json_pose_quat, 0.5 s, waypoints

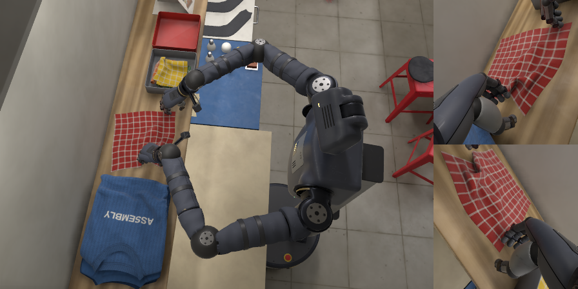R 619 -177 434, -1 -13 -99, 90 44 -6, 33, tips 15 23 125, 21 71 126, 4 71 126, -13 72 121, -28 74 109. L 633 70 467, 0 12 -99, -89 46 5, 34, tips 15 -22 124, 21 -71 125, 4 -72 125, -12 -72 122, -28 -74 109. Base. Camera 326 516 1784, 6 -39 -92, -98 -19 1
{"right": {"position": [0.619, -0.177, 0.434], "rotation": [0.032, 0.526, 0.848, -0.058], "gripper": 0.033, "thumb": [0.015, 0.023, 0.125], "index": [0.021, 0.071, 0.126], "middle": [0.004, 0.071, 0.126], "ring": [-0.013, 0.072, 0.121], "little": [-0.028, 0.074, 0.109]}, "left": {"position": [0.633, 0.070, 0.467], "rotation": [0.029, -0.518, 0.854, 0.050], "gripper": 0.034, "thumb": [0.015, -0.022, 0.124], "index": [0.021, -0.071, 0.125], "middle": [0.004, -0.072, 0.125], "ring": [-0.012, -0.072, 0.122], "little": [-0.028, -0.074, 0.109]}, "base": [0.000, 0.000, 0.000]}

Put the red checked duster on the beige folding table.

{"right": {"position": [0.621, -0.169, 0.432], "rotation": [0.006, 0.561, 0.827, -0.034], "gripper": 0.036, "thumb": [0.015, 0.021, 0.124], "index": [0.021, 0.072, 0.126], "middle": [0.004, 0.072, 0.126], "ring": [-0.012, 0.072, 0.121], "little": [-0.027, 0.074, 0.109]}, "left": {"position": [0.620, 0.068, 0.439], "rotation": [0.028, -0.546, 0.836, 0.050], "gripper": 0.035, "index": [0.021, -0.072, 0.125], "little": [-0.028, -0.075, 0.109]}}
